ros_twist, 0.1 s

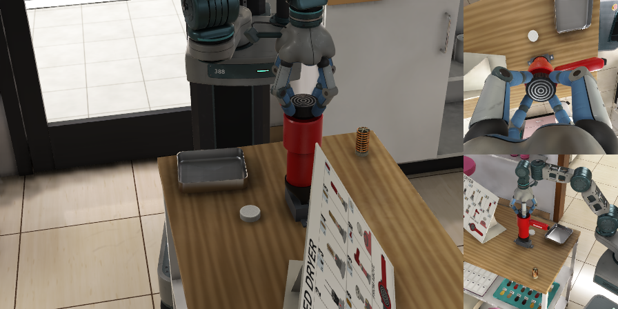R 635 160 255, 0 0 -100, -66 75 0, 50, tips 0 -34 157, 35 0 158, 0 35 157, -35 0 157. Base. Camera 1844 56 901, -84 -2 -53, -1 100 -3

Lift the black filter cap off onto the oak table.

twist: {linear: {x: -0.001, y: 0.000, z: 0.059}, angular: {x: 0.00, y: 0.00, z: 0.00}}
gripper: {position: 0.036}
thumb: {thumb_x: 0.000, thumb_y: 0.000, thumb_z: 0.000}
index: {index_x: 0.000, index_y: 0.000, index_z: 0.000}
middle: {middle_x: 0.000, middle_y: 0.000, middle_z: 0.000}
ring: {ring_x: 0.000, ring_y: 0.000, ring_z: 0.000}
cmd_vel: {linear: {x: 0.000, y: 0.000}, angular: {z: 0.00}}
